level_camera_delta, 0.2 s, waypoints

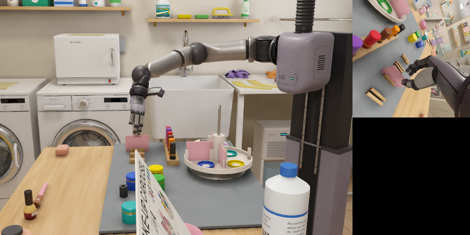R -134 394 1317, -17 98 -2, 9 0 -100, 18, tips 12 24 105, 20 55 105, 6 55 106, -8 34 55. Base. Camera 486, 0 26 97, 100 -1 0

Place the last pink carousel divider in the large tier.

R500522500500500500491t500506500i500496500m500495500r500500499
